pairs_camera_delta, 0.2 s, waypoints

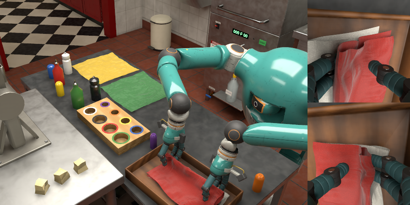R 57 209 1198, -13 87 47, 71 -25 66, 25, tips 0 -23 146, 12 20 146, -12 19 147. L 183 301 1070, -28 90 32, -67 5 -74, 26, tips 0 22 146, 12 -21 146, -12 -21 147. Base. Camera 902, 0 -82 -57

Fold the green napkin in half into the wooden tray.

R: position x=+0 y=+0 z=+0 rotation rx=+0.2 ry=+0.1 rz=-0.2 grip=-1 thumb thumb_x=+0 thumb_y=+0 thumb_z=+0 index index_x=+0 index_y=+1 index_z=+0 middle middle_x=+0 middle_y=+0 middle_z=+0 | L: position x=+0 y=+0 z=+1 rotation rx=+0.3 ry=+0.1 rz=-0.2 grip=-1 thumb thumb_x=+0 thumb_y=+0 thumb_z=+0 index index_x=+0 index_y=+1 index_z=+0 middle middle_x=+0 middle_y=+0 middle_z=+0
